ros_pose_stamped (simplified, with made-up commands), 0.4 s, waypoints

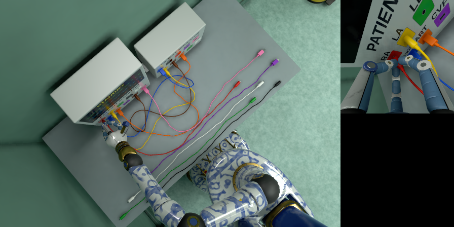R 672 318 122, 83 2 -55, -55 -1 -83, 5, tips 0 -7 143, 12 4 145, -12 4 145. Base. Camera 454 125 1274, 6 -5 -100, -66 -75 0
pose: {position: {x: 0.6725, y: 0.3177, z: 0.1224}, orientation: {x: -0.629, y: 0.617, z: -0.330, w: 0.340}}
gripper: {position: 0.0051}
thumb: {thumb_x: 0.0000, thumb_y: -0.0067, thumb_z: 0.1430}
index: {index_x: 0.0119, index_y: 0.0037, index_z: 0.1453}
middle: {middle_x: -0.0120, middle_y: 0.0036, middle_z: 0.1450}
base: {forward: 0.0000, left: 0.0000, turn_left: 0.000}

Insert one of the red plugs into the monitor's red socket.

pose: {position: {x: 0.6752, y: 0.3165, z: 0.1212}, orientation: {x: -0.603, y: 0.637, z: -0.288, w: 0.383}}
gripper: {position: 0.0000}
thumb: {thumb_x: 0.0000, thumb_y: -0.0023, thumb_z: 0.1406}
index: {index_x: -0.0030, index_y: -0.0014, index_z: 0.1372}
middle: {middle_x: 0.0026, middle_y: -0.0016, middle_z: 0.1372}
base: {forward: 0.0001, left: 0.0000, turn_left: 0.000}
